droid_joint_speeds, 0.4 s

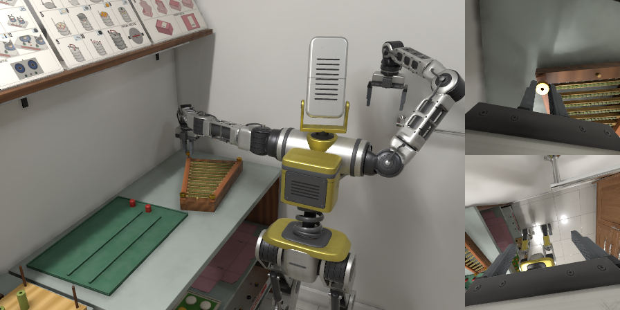R joints 154 29 -121 88 -38 99 -132, 376 -148 433, 0 0 -100, 0 -100 0, 110. L joints 81 79 -89 36 96 -83 137, 325 719 91, 0 0 -100, -1 -100 0, 24. Torso joints 390. Base. Camera -1292 -326 960, 81 40 -42, 44 -90 -1

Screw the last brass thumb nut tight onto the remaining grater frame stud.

[0.00, 0.00, 0.00, 0.00, 0.00, 0.00, 0.00, 0.00, -0.02, -0.01, 0.00, -0.01, 0.02, 0.02, 0.00, 1.00, 0.000, 0.000, 0.000, 0.000]
